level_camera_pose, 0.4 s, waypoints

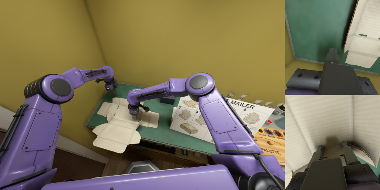R -51 643 351, 0 100 0, 25 0 97, 55. L -227 577 519, 3 99 10, -25 10 -96, 0. Base. Head -5 50. Camera 1517, 0 76 64, 100 0 0
R487661338500600500525500597055 L443644380503599510475510404000 B500500500 E500500

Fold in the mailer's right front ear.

R487663338500600500525500597055 L443650379503599511475511404000
